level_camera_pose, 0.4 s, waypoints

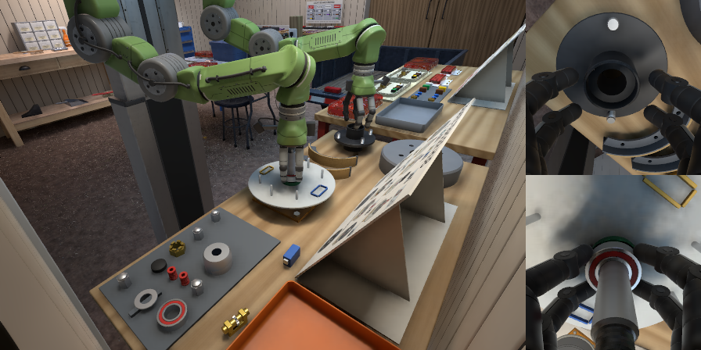R 55 376 614, 0 100 0, 11 0 99, 33, tips 19 -24 146, 18 25 146, -18 24 146, -18 -24 146. L 295 355 890, 0 100 0, 16 0 -99, 60, tips 18 38 147, 18 -38 147, -18 -38 147, -18 38 147. Base. Camera 450, -3 53 85, 100 5 0
R514594403500600500511500599033t500500500i500500500m500500500r500500500 L574589473500600500516500401060t500500500i500500500m500500500r500500500 B500500500

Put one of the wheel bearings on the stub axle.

R514591404500600500511500599039t500497500i500503500m500503500r500497500 L574589473500600500516500401061
